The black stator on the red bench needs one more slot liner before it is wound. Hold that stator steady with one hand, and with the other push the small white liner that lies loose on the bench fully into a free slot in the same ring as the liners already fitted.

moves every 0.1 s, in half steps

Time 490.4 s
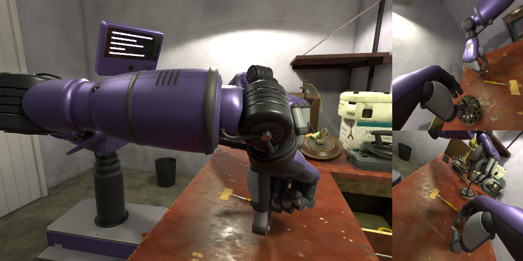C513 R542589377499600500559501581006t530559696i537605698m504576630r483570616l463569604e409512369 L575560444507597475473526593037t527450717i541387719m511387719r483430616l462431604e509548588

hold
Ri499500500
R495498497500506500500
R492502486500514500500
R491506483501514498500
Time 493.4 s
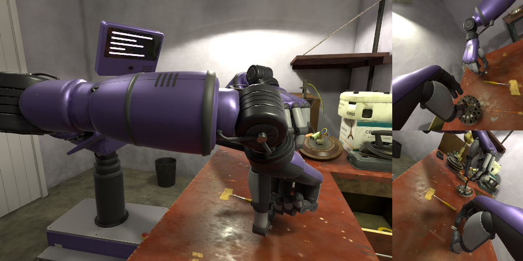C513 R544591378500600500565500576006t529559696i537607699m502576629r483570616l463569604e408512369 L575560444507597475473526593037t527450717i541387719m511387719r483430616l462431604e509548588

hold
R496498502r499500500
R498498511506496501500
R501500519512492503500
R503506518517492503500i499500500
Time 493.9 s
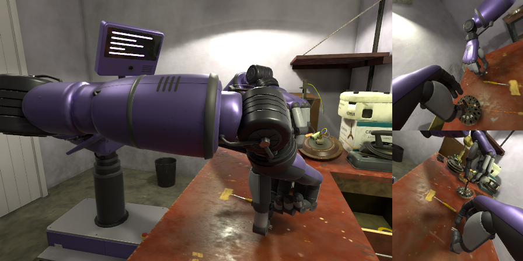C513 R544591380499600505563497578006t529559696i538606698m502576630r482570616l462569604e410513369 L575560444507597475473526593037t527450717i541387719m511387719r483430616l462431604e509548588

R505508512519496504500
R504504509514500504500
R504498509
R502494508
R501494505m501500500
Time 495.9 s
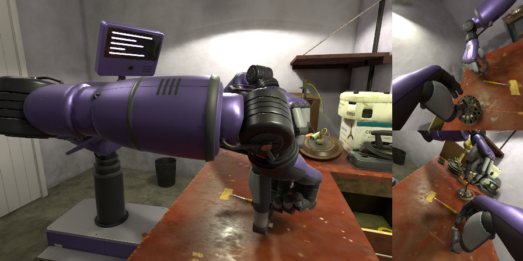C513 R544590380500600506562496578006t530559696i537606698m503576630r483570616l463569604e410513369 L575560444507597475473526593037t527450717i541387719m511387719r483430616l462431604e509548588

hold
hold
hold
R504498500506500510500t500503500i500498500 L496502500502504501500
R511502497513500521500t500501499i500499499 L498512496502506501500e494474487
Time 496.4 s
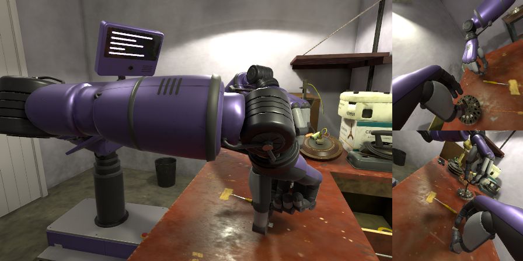C513 R544590380497600508562496578005t530559696i537606698m503576630r483570616l463569604e412513370 L574560444506597475474525593037t527450717i541387719m511387719r483430616l462431604e509547587

R514508499515500525500t500503498i500497498m500500497r500500497l501500498 L501532491502510504500e490468482
R512508500514500527500t500499500i499500500m501500500r500500499l501500500 L502540492502512504500e485468475
R507506500511500525500t500501500i500498500m500500499r500500499l501500499 L499530495501508503500e485476478
R504504505509500524500t500503499i500496499m500500495r500501495l500501496e634558576 L497518498e492488486
R498506508505500519500t500505499i500495498m500499494r500500495l501501496 L496510500
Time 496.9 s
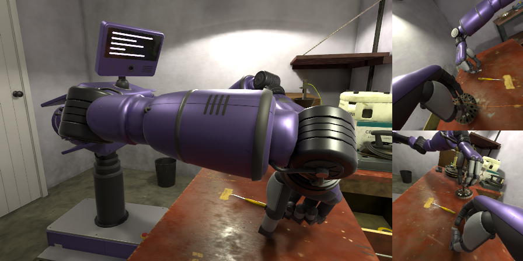C513 R546591380475594523563498578002t530562695i537603697m504576627r483571613l463569601e438520382 L575569441502597477481523595037t527450717i541387719m511387719r483430616l462431604e508543586

R496512507502500513500t500501501i500499501m500500504r500500503l500499503
R495506504t500499501i500501501m500501505r500500504l500499504
R495498504i499502501m500501505r500500504l500499504 L495494504
Rt500500499i499499500m500501501l501500501
Rt500503499i500497499m500500498r500500498l501500498
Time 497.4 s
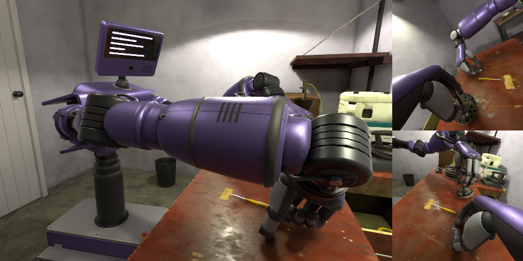C513 R546593381470592524562500578000t530563695i536603698m504576629r483570615l463568604e443523385 L575569441502597477481523595037t527450717i541387719m511387719r483430616l462431604e508543587

Rt501505499i501494498m500499494r500500495l501501495
Rt500499501i501501500m499500502r500500501l500500501
R496496502i500502501
R496498502m499500503 L494494503
Rm500500501
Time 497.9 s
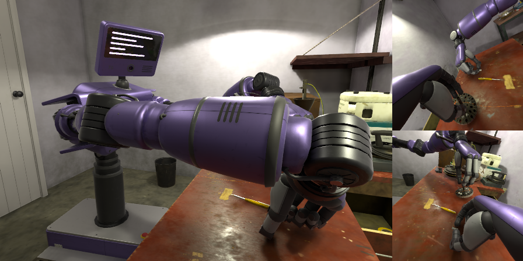C513 R546593381470593523563500578000t529563695i537602698m503576629r483570616l463568604e443523385 L575569441502597477481523595037t527450717i541387719m511387719r483430616l462431604e508544587

hold
hold
R495496501500504500500t500498500i499501500
R496496500500512500500t500491500i498508500
R497496498499522497500
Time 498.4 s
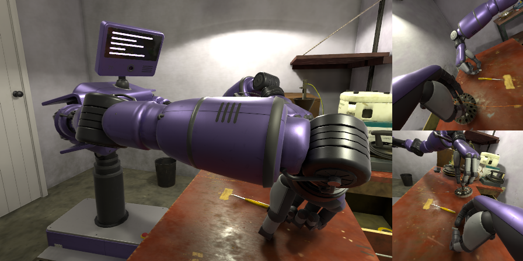C513 R546593381471592524566501576005t529560695i536605698m504576629r483570616l463568604e441522384 L575569441502597477481523595037t527450717i541387719m511387719r483430616l462431604e508544587

R496496500499528497500
R495494501501526498500
R496494502502518497500
hold
hold
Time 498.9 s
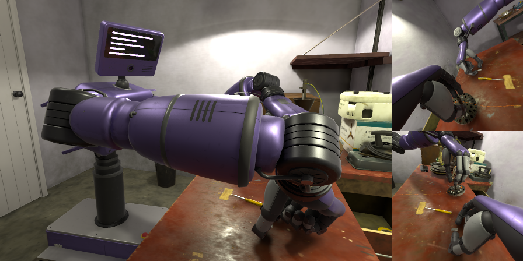C513 R546593381476593529578501563014t529554696i536611698m504576629r483570616l463568604e428519376 L575569441502597477481523595037t527450717i541387719m511387719r483430616l462431604e508543587

hold
hold
hold
hold
R496498500
hold
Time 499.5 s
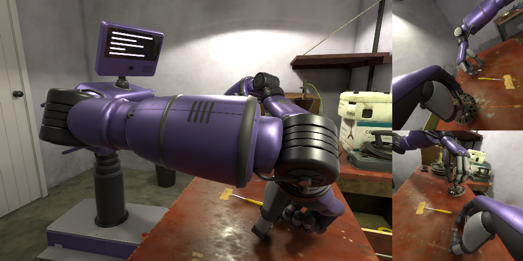C513 R546593381476593529578500563014t529554696i536611698m504576629r483570616l463568604e428520376 L575569441502597477481523595037t527450717i541387719m511387719r483430616l462431604e508544587

hold
R496498502
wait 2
R497498501t500509500i499495500 L496498502t500496500i500505500m500505500
R498500499 L498500503
Ri499495499m500501501 Lt499496500i500505500m500505500e492486486
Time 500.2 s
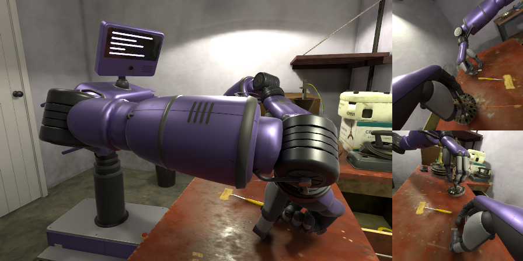C513 R546593381476593529578500563005t529561696i535609699m504575629r483570616l463568604e428520376 L575570441502597477481523595029t527447717i541391719m511390719r483430616l462431604e508544587

Rt500501500i500494499 Lt499496500i500505500m500505500
Ri500494499 L498496503i500505500m500505500
Rt500501500i500494499 Lt500496500i500505500m500505500
Rt500502500i500494499 Lt500496500i500505500m500505500
Rt500503500i500494499 Lt500496500i500505500m500505500
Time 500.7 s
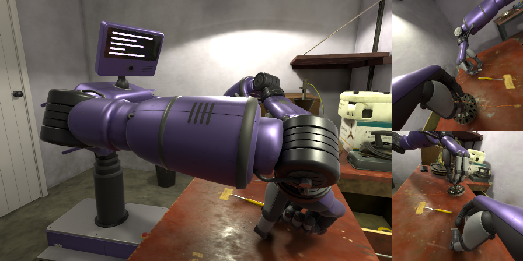C513 R546593381476593529578500563001t529563696i536605699m504575629r483570616l463568604e428520376 L575570441502597477481523595016t526441717i541399720m511398719r483430616l462431604e509543587

Ri500494499 Lt500496500i500505500m500505500
Rt500503500i500494499 Lt500496500i500505500m500505500
Rt500503500i500495499 Lt500496500i500505500m500500499
Rt500503500i500495500 Lt500496500i500505500m500499500
Rt500504500i501495500m499501501 Lt500496500m500499500
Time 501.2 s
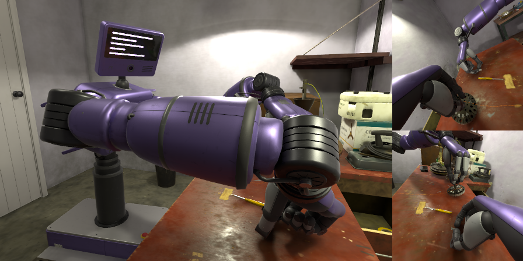C513 R546593381476593529578500563000t530567696i536598699m504576629r483570616l463568604e428520376 L575570441502597477481523595004t527435718i542407720m511401719r483430616l462431604e509543587

Rt500504500i501495500 Lt500496500
Rt500504500i501495500 Lt500499499i500502499m500501499
Rt500501499i500498499m500500499r500500499l501500499 Lt500496499i499503499m500503499r500499497l501500498
Rt500503498i499497497m502500496r500501496l501501496 Lt500493497i499504498m500505498r500500495l501499495
Ri498497497m503499494r500500495l501501495 Lt501492498r500500495
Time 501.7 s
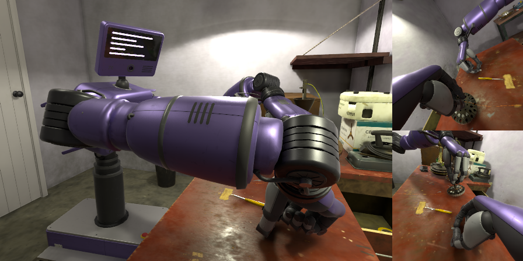C513 R546593381476593529578500563000t529570696i537594698m504576628r483571614l463569603e428520376 L575570441502597477481523595000t526433717i541410719m511402719r483430613l463431602e509543587

Rm503499494r500500495l501501496 Lt501492498i499504499r500500495l501499496
Ri498497499m503500494r500500495l501501496 Lr500499495l501499496
Rt501502499i498497499m503500494r500501495l500501496 Li499503499r500499495l501499496
Ri498497499m502501496r499501495l500501496 Lr499499495l500499496
Rm501501497r499502497 Lr499499495l500499496
